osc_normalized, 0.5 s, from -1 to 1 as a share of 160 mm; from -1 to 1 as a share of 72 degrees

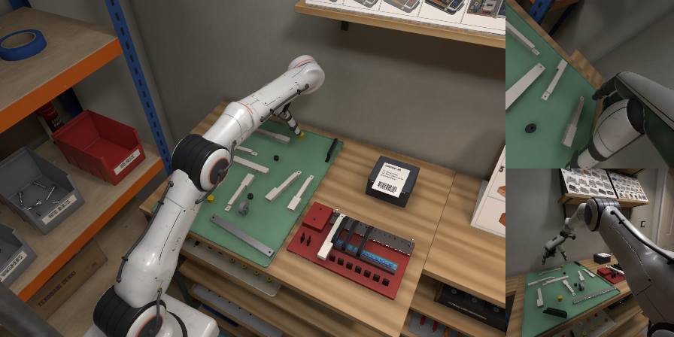R 811 22 977, 25 -2 -97, 14 99 1, 99, tips 22 -15 175, 22 148 176, 9 62 105, -14 57 94, -31 55 84. Base. Camera -86 -450 1801, 58 38 -71, 47 -88 -9

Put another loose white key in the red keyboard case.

[0.117, 0.151, -0.336, -0.003, 0.001, 0.047, -0.45, 0.000, 0.000, 0.000, 0.000, 0.000, 0.000, 0.000, 0.000, 0.000, 0.000, 0.000, 0.000, 0.000, 0.000, 0.000, 0.000, 0.000, 0.000]
